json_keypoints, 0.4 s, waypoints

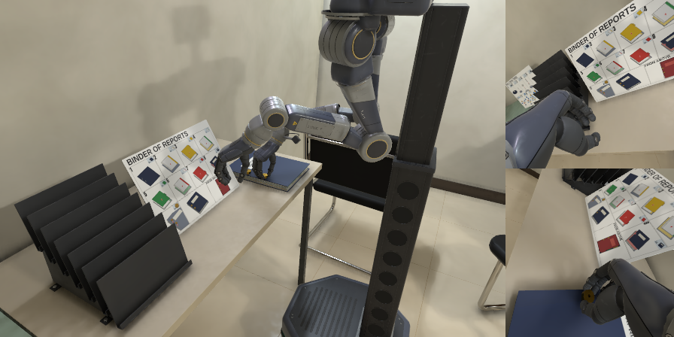R 412 -82 44, -1 0 -100, 58 81 -1, 17, tips 14 31 124, 21 61 126, 4 64 125, -13 56 121, -27 58 109. L 343 302 241, 0 0 -100, -97 -26 0, 20, tips 15 -29 124, 21 -64 126, 4 -64 125, -12 -65 122, -28 -67 109. Base. Camera -96 1077 739, 39 -80 -47, -90 -44 -1
{"right": {"points": [413.4, -81.4, 164.2, 401.8, -96.6, 44.4, 423.1, -66.8, 44.1], "thumb": [14.1, 30.9, 123.8], "index": [21.3, 61.5, 125.6], "middle": [3.5, 63.5, 125.3], "ring": [-12.8, 56.4, 121.2], "little": [-27.2, 58.1, 109.3]}, "left": {"points": [343.0, 301.9, 360.7, 323.5, 296.7, 240.8, 362.1, 307.1, 240.7], "thumb": [15.1, -29.4, 124.3], "index": [21.0, -64.2, 125.5], "middle": [4.1, -64.5, 125.3], "ring": [-12.5, -65.0, 121.7], "little": [-27.6, -67.2, 109.2]}, "base": [0.0, 0.0, 0.000]}

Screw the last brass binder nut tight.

{"right": {"points": [413.5, -81.2, 163.5, 403.2, -85.3, 43.5, 423.3, -77.6, 43.5], "thumb": [16.2, 42.2, 119.9], "index": [20.4, 52.3, 122.4], "middle": [4.6, 57.4, 123.1], "ring": [-12.8, 56.2, 121.2], "little": [-27.1, 58.0, 109.3]}, "left": {"points": [343.5, 301.8, 360.5, 324.2, 296.8, 240.5, 362.3, 307.1, 240.4], "thumb": [15.1, -29.8, 124.4], "index": [21.0, -64.7, 125.5], "middle": [4.1, -64.0, 125.5], "little": [-27.6, -67.1, 109.1]}, "base": [0.0, -0.1, 0.000]}
